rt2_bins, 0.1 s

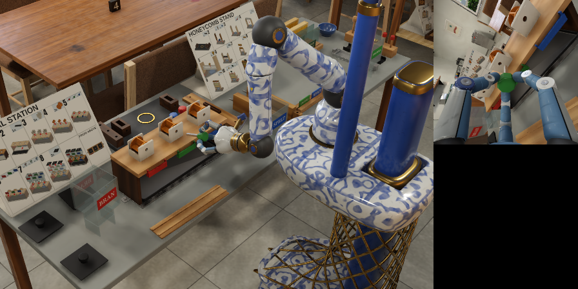R 356 301 216, 93 -1 -36, -36 1 -93, 27, tips 0 -20 146, 19 11 146, -20 11 146. Base. Camera -670 1358 1342, 53 -58 -62, -73 -68 1

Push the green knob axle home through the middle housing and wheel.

0 124 133 121 128 106 128 234 128 128 128 128 128 128 128 128 128 128 128 128
